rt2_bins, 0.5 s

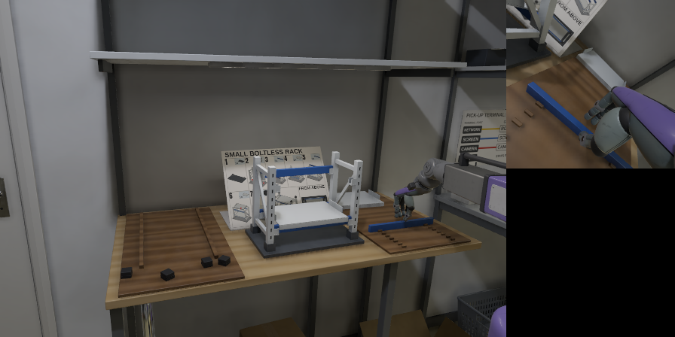R 796 -13 58, 0 0 -100, 97 24 0, 21, tips 15 29 122, 21 66 123, 4 66 123, -12 66 119, -27 68 108. Base. Camera -348 678 544, 96 -12 -25, -12 -99 1

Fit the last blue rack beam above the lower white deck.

0 128 129 107 128 128 128 196 128 128 128 128 128 128 128 128 128 128 128 128 128 128 128 128 128 128
